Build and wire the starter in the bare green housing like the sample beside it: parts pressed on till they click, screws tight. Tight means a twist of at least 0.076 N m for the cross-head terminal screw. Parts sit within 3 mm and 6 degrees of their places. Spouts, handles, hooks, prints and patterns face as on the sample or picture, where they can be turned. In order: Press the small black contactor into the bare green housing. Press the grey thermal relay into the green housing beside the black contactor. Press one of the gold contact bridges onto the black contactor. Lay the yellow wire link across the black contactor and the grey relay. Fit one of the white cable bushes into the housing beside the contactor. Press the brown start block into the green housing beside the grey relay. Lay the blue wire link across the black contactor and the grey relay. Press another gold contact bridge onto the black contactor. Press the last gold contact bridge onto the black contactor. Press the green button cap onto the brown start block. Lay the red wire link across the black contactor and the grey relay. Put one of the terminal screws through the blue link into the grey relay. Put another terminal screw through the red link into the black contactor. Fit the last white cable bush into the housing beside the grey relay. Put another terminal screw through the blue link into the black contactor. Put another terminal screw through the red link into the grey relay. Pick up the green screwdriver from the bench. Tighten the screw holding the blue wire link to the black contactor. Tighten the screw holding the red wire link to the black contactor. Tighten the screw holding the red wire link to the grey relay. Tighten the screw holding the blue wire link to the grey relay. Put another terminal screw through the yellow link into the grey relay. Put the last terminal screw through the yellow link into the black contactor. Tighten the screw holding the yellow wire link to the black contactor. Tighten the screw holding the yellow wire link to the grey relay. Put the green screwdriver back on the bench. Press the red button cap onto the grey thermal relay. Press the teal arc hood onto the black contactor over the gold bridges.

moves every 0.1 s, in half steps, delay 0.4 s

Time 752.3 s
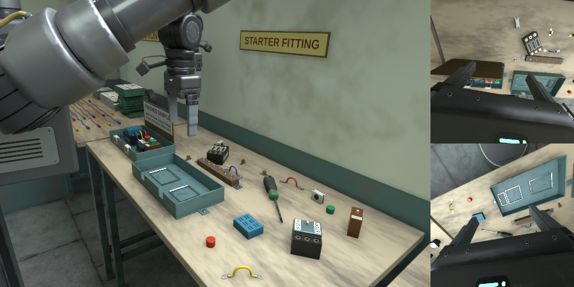C522 R485557419500600500452500588110e517473369 L481552520500600500548500412110e420469528

hold
R500496500 L500496500
R500482500e500484500 L500482500e500484500
R500466500e500466500 L500466500e500466500
R498450499e498450499 L499450498e500452500
R498444499e499448498 L498444499e499448498
R498446499e499450498 L498446499e499450498
R500452500e499454498 L500452500e501454498
R501460498e500458500 L500458500e500458500
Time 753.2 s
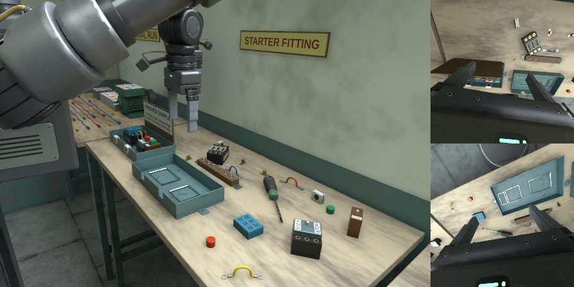C522 R485553419500600500452500588110e517467368 L481548520500600499548500412110e420464528

R502458501e500458500 L502458501e500458500
R500460500e502458501 L500458500e500458500
R500462500e503460503 L500464500e501460502
R498478499e505472506 L500476500e503470505
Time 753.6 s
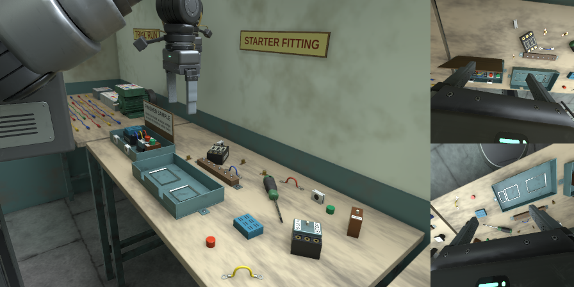C522 R484542419500600500452500588110e516458368 L480538520500600499548500412110e420454528

R500492500 L500492500
hold
hold
hold
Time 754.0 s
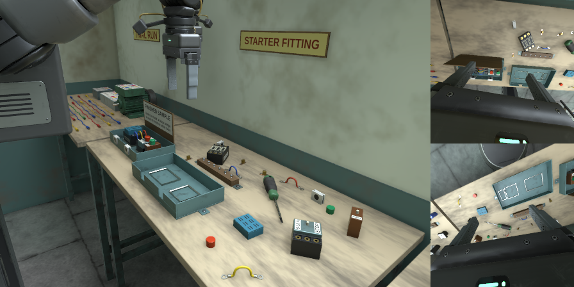C522 R485534419500600500452500588110e517450368 L481530520500600500548500412110e420447528

hold
R508506494500508500464e498494491 L502508494500510500464
R520516487500520500500e499492481 L509522492500522500500
R542532477500538500500e511508468 L517544484500544500500
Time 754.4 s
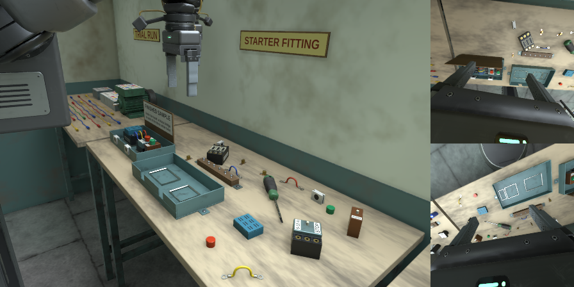C522 R485534419500600500452500588110e517450369 L481530521500600499548500412110e420446529

R561546470500554500500e518518459 L527560479500562500500
R579562459500572500500e525530449 L536580471502582501500e550546494
R591572452500584500500e532546441 L541594466502598501500e559558490
R596576449500590500500e538562436 L542602462500606500500e561570491
